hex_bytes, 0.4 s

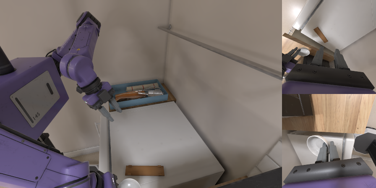R -88 495 147, 33 94 12, -87 35 -34, 11. L -112 345 370, 42 91 -2, 60 -26 76, 36. Base. Camera 644, -1 57 82, 100 2 0

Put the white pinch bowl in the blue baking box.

7AA7A981D8007E67BDF698008008008008008009D7800800800
